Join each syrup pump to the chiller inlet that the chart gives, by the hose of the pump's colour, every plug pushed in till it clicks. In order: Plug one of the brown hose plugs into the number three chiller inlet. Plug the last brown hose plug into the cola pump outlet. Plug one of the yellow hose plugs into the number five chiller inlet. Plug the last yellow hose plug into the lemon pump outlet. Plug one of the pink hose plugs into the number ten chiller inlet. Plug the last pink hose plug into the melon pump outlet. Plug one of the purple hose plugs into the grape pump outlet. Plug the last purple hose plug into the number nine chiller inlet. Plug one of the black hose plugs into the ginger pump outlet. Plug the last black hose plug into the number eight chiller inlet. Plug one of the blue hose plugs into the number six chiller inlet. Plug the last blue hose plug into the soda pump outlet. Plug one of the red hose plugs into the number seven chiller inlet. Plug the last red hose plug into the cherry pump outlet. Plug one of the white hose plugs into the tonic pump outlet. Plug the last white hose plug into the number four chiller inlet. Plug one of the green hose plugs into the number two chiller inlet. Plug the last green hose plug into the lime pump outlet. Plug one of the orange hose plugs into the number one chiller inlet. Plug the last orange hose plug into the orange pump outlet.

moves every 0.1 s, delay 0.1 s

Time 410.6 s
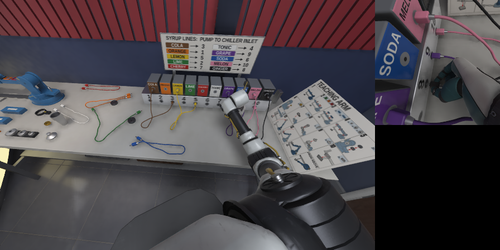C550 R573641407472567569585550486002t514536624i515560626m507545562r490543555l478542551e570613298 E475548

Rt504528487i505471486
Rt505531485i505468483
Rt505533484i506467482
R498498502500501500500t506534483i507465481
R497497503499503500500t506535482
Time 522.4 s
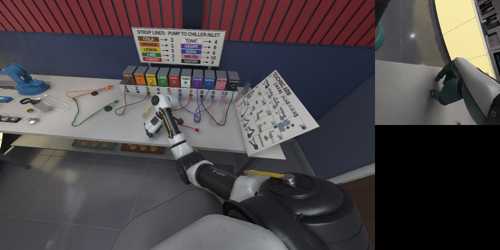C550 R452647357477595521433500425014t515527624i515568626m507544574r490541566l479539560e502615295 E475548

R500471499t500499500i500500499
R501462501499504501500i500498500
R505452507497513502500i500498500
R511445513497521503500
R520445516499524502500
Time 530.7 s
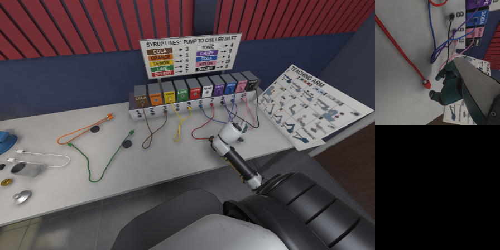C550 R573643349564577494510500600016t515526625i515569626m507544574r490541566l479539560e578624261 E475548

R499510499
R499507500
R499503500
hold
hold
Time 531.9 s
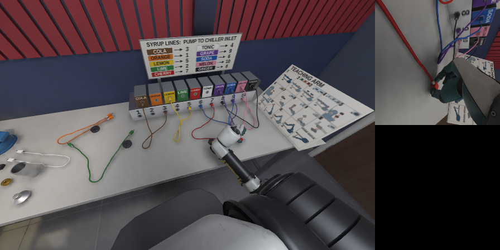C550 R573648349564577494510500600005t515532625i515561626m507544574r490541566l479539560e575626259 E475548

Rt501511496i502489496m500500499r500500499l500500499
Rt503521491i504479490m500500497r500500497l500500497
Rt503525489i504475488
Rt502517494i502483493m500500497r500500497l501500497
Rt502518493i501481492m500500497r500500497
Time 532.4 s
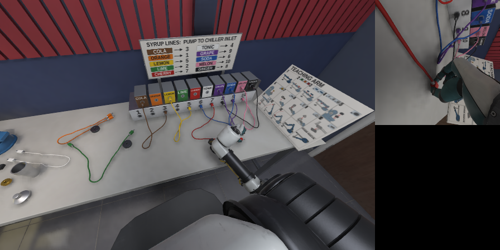C550 R573648349564577494510500600002t515535624i518559625m507544572r490541563l479539557e575626259 E475548

Rt504522491i502478490m500500497l501500498
Rt503515495i503485495m500500497r500500497l500500498
Rm500500497l500500498
Rt503518493i500481492m500500497r500501497l500500498
Rt504522491i503478490m500500497l500501498
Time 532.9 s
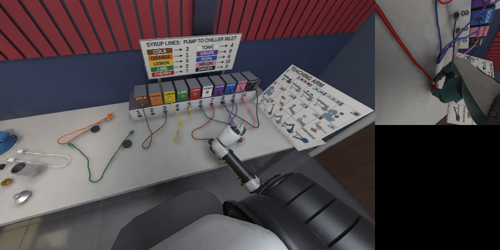C550 R573648349564577494510500600002t515535624i517559626m507544567r491540559l479540554e575626259 E475548

R499492500499500500500t503515495i503484494m500500497r499501498l500501498
R498480501498499499500m500501498r499501498
R496467508493495498500m500501498l500501499
R492458518486488498500r500502499
R489453527481482498500t503517494i503483494
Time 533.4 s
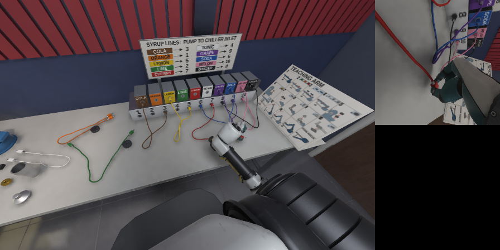C550 R573642350565576492507504600003t515534624i516559625m507545563r490542556l479541551e577624263 E475548

R486453532482478498500
R483455533485475499500t503521492i503480491
R480457532488472500500t503524490i503476489
R477459530490470502500t504527488i505474487
R474464529492468503500t504530486i505471485
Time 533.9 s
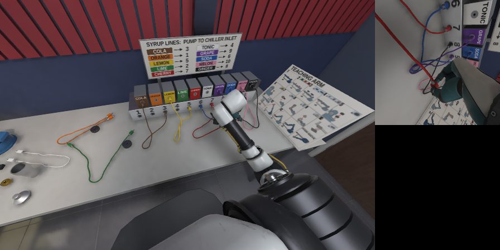C550 R566620365569572498470531590002t515535624i516559625m507545562r490543556l478541551e575617288 E475548

R470472527494468504500t505532484i504468482
R466480525495468506500
R461487523496468507500i506468483
R460492522497468508500
R459496520498468509500
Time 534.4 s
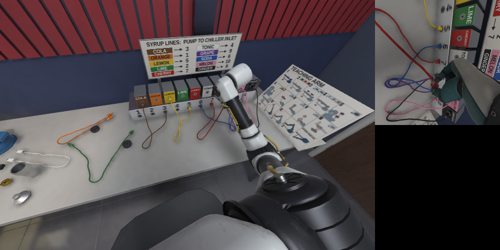C550 R550607380557578525426536556002t515535624i516559625m507545562r490543556l478541551e568610303 E475548

R459497519500468510500
R459500519502469511500
R458503519503469512500
R459510519505470513500
R461519519506472516500
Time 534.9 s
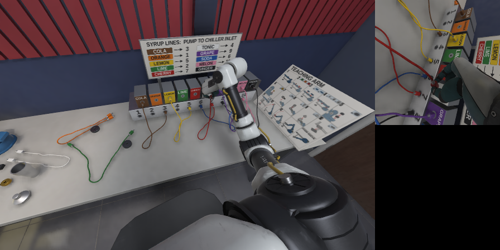C550 R529607392523585548403522508002t515536624i516559625m507545562r490543556l478541551e562606310 E475548

R470524518506477516500
R481522515506484514500
R492515510505492509500
R498507504
Rt506529487i506471485
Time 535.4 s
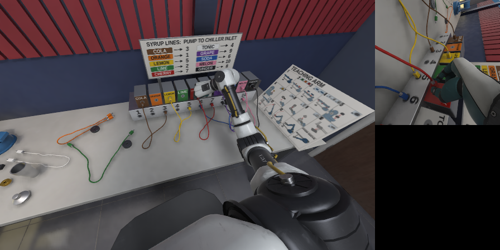C550 R515616400487581557403501475002t515536624i516559625m507545562r490543556l478541551e561606310 E475548

Rt505521492i504478490l500501499
R499499498500500500500t504514495i503485494r500500499
hold
hold
Rl500500501
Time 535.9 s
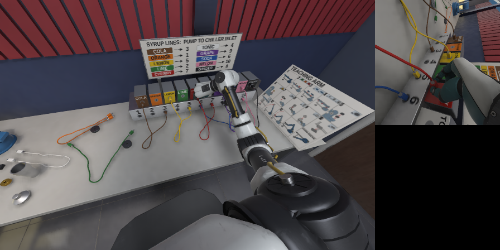C550 R514617401484580558403500474003t516535624i517559625m507545562r490543555l478542550e561606310 E475548

hold
R500498499
R500498501501498500500
R499497503502496501500
R498497505
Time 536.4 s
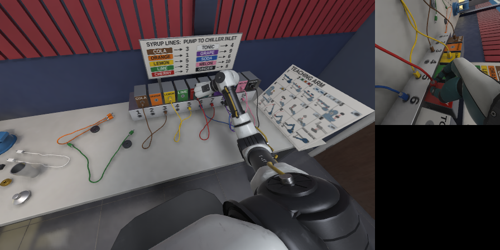C550 R514617401484580558404500473003t517535624i517559625m507545562r490543555l478542551e560606310 E475548

R498497505
R497498505
R497498504
R498498504
R499498503
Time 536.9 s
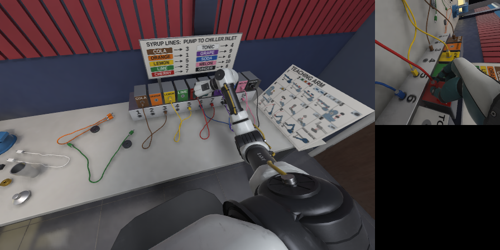C550 R514617404482579559404499471003t517535624i517559625m507545562r490543555l478542551e558605313 E475548

R499498503
R499498502
R499498502t501516495i502483494r500500501
Rt501519493i502479491
Rt502523491i503476489
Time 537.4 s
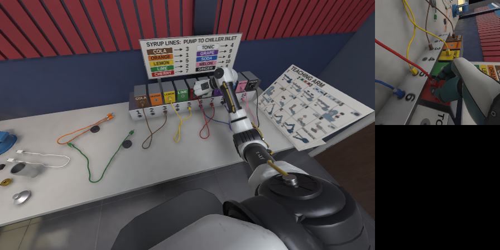C550 R513617406482579559404499471003t517535624i517559625m507545562r490543555l478542551e556604314 E475548

Rt503526489i506473487
Rt503529487i506471485
R499498500t503532485i506468483
R499498500501500500500t504533484i507467482
R499498501501498500500t504534483i507466481
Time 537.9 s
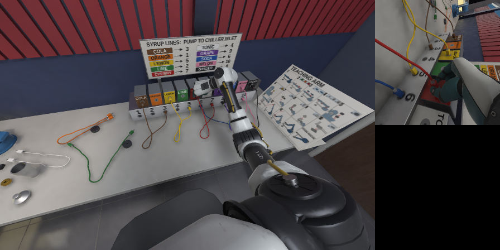C550 R513617406481579559404499471002t517535624i516558625m507545562r490543556l478542551e556604314 E475548

R499498503501496500500
R500498505500494500500t503534483
R499498506500494500500
R499498506500493500500
R499498506501494500500
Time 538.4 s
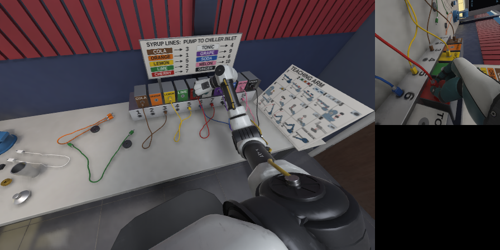C550 R513617408477579557407499464002t517536624i516559625m507545562r490543556l478542551e555601317 E475548

R499499507501494500500
R499499507501495500500
R499499507t500533484
hold
hold
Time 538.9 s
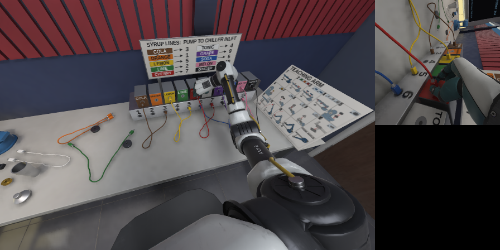C550 R513617409472579555411499455001t519536623i516559625m507545562r490543556l478542551e553598321 E475548

R497499507501499500500
R495499508501497500500
R495499510501496500500t501533483
R496499510501496500500
R497499510500496500500
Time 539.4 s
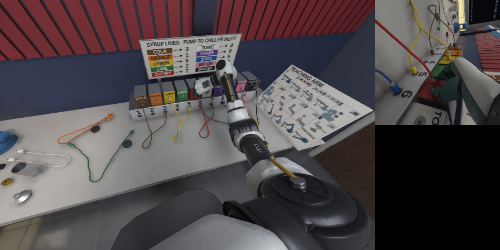C550 R512617410470579554413500452000t521537623i516559625m507545562r490543556l478542551e551596322 E475548

R498499508500497500500
R498500508501497500500
R497500509501498500500
R497500508501499500500
hold
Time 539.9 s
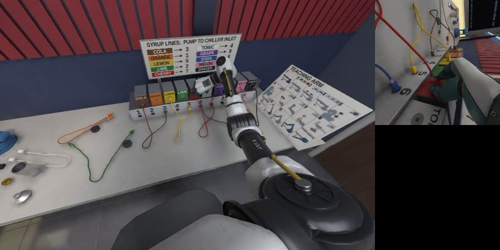C550 R513617411466579551416499446000t523539623i516561625m507545562r490543556l478542551e548592326 E475548

hold
R497500504501508500500t498516494i503480493
R496501501501516500500t500499500i500499500
R495501497501521500500t500498500i500502500
R495501495500519500500t500496500i500504500
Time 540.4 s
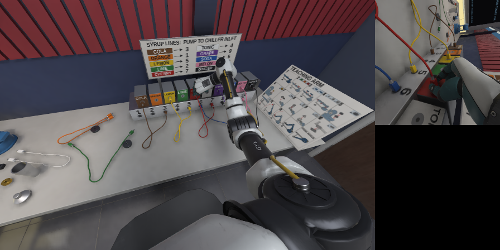C550 R513617411471579555411500454000t524538623i515562626m507545562r490543556l478542551e550596322 E475548

R496500495500512501500t498491500i500507499m500500502r500499502l500499501
R497497495t494490501i499508500m500499507r500500504l501497503
R500491493501502500500t492491501i499506500m499500507r500499504l500499503
R503485490t494496501i499500500m499500506r500497504l501499505
R505478486i500498500m500499505r500498504
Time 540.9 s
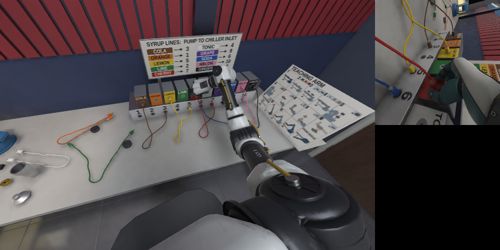C550 R512617408482579559404500471017t518526624i515571626m507544568r490542560l478540554e554603316 E475548

R504472481499498500500t499501500r500498503l500500503
R497471468494488499500m500500502r500500502l500500502
R491475457489478498500m500500502r500500502
R488482455489473498500
R488489462491475498500r500500502
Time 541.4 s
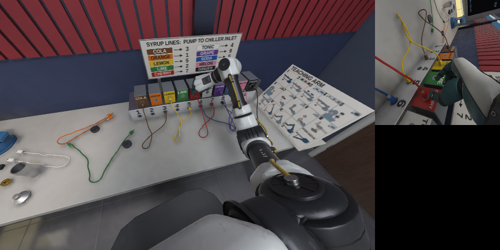C550 R512605396475583551409499458016t515525624i515569626m506543573r490540564l478540559e559600316 E475548

R492495476494484499500l501499501
R496497490497493500500
hold
hold
hold
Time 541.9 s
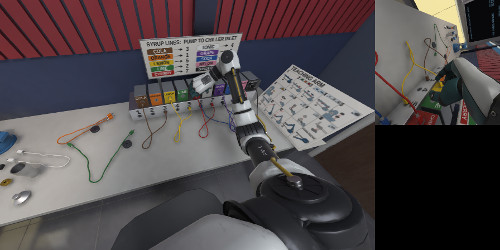C550 R508603385466587537422496438016t515525624i515569626m507543574r490540566l479539560e558598318 E475548

R499498498
R499498497
hold
hold
R500499498
hold
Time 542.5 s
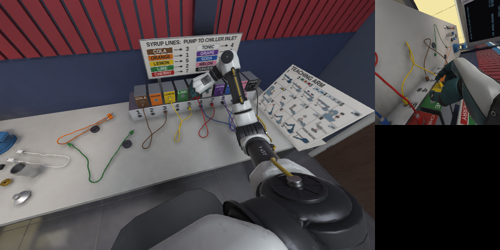C550 R508603385466587536422496438016t515525624i515569626m507543574r490540566l479539560e558598318 E475548

hold
B501503504
B504510515
B508521531
B512532547
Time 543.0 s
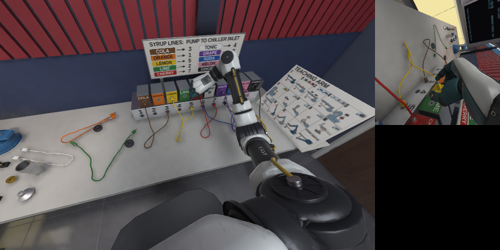C550 R508603385466587536422495438016t515525624i515569626m507543574r490540566l479539560e558598317 E475548

B515541559
B516547568
B517550573
B517551574
B516547569
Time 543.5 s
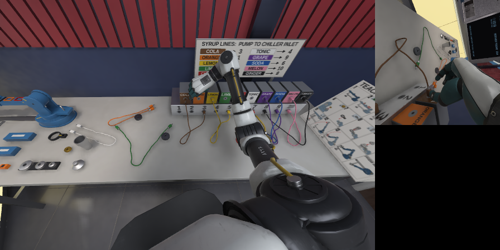C550 R508603384466587536422496438016t515525624i515569626m507543574r490540566l479539560e563598316 E475548

B514542562
B512534551
B509524535
B505512518
B504506511
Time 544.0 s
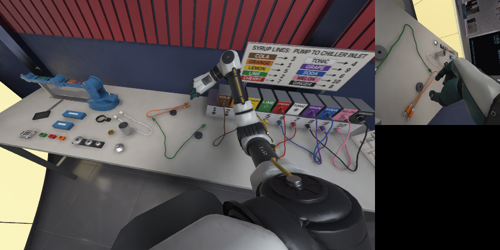C550 R510603385466587536422496438016t515525624i515569626m507543574r490540566l479539560e562598317 E475548

B509508518
B517516533
B525525548
B532532561
B536537570
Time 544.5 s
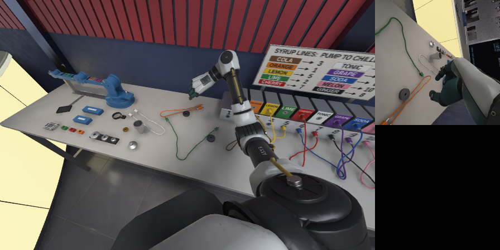C550 R507603385465586537422495438016t515525624i515569626m507543574r490540566l479539560e554598319 E475548

B537539574
B536538573
B534535568
B530530559
B524524547
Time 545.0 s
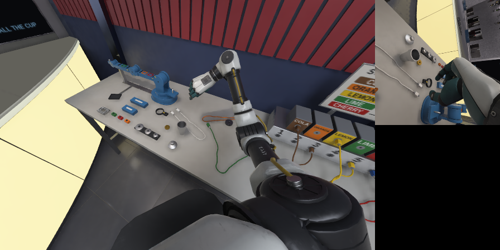C550 R509603384466587536422496438016t515525624i515569626m507543574r490540566l479539560e559598317 E475548

R501498498 B516516532
B508508515
hold
hold
hold
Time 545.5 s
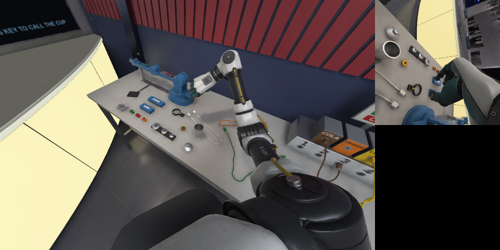C550 R510603384466587537422496438016t515525624i515569626m507543574r490540566l479539560e560598317 E475548

hold
hold
hold
hold
hold
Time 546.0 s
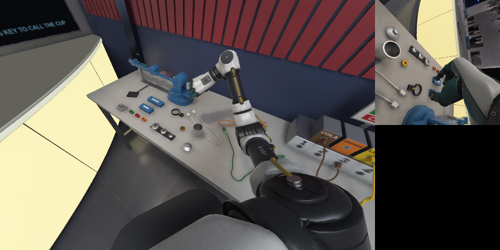C550 R508603385466587536422495438016t515525624i515569626m507543574r490540566l479539560e558598318 E475548

hold
hold
R500511507501501501500
R501525516503502503500
R503542525505504505500
